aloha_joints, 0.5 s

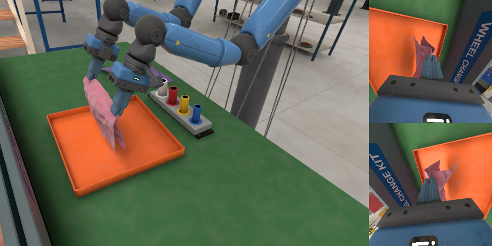R joints -15 30 80 -8 -86 -72, 682 -88 188, 43 -3 -90, -90 6 -43, 2. L joints -8 30 80 -2 -84 -86, 697 134 189, 44 -3 -90, 90 -6 44, 2. Torso joints 747. Base. Camera 913 657 569, -53 -60 -60, -79 60 10
[-0.142, 0.525, 1.394, -0.030, -1.467, -1.500, 0.02, -0.260, 0.519, 1.402, -0.140, -1.495, -1.265, 0.02, 0.747, 0.000, 0.000, 0.000]

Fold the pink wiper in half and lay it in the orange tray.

[-0.143, 0.530, 1.382, -0.033, -1.455, -1.500, 0.00, -0.258, 0.523, 1.391, -0.139, -1.483, -1.264, 0.00, 0.747, 0.000, 0.000, -0.001]
